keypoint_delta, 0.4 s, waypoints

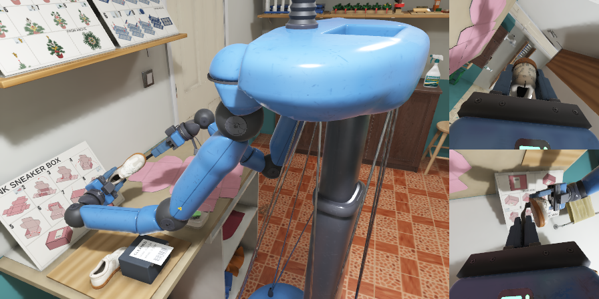R -275 536 1038, -84 53 -9, 2 -14 -99, 9. L -419 606 988, 27 -4 96, -51 -85 11, 45. Base. Camera 807, -1 46 89, 100 3 0

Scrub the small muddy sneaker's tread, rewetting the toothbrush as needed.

R443539519498494468501495487 L501498501505510500494493502 B500500500
